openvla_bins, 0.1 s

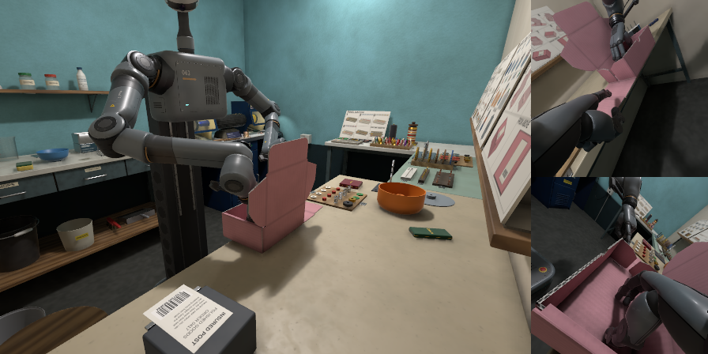R -7 153 738, 6 96 27, 61 -25 76, 50, tips 17 13 123, 27 80 125, 6 80 124, -16 80 121. L 80 78 1044, 4 98 17, -22 -15 96, 0, tips 35 -78 94, 33 -143 96, 6 -41 65, -13 -38 59. Base. Camera 1204, -1 -96 -30

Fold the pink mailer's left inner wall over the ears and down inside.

128 128 128 128 128 128 141 128 128 128 128 128 128 128 128 128 128 128 128 120 128 140 123 117 124 0 128 128 128 128 128 128 128 128 128 128 128 128 128 128 128
